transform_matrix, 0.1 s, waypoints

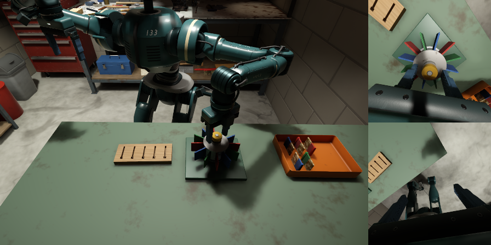R 344 -157 309, 0 0 -100, 0 -100 0, 110. L 347 419 127, 0 0 -100, -82 58 0, 56. Base. Camera 801 503 598, -67 -30 -67, -41 91 0
right matrix: 1.000 -0.001 0.001 0.344 -0.001 -1.000 0.000 -0.157 0.001 0.000 -1.000 0.309; gripper: 0.110
left matrix: -0.578 -0.816 0.001 0.347 -0.816 0.578 0.001 0.419 -0.002 0.000 -1.000 0.127; gripper: 0.056
base: 0.000 0.000 0.000

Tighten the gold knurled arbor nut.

left matrix: -0.570 -0.822 -0.002 0.347 -0.822 0.570 -0.003 0.419 0.003 0.000 -1.000 0.127
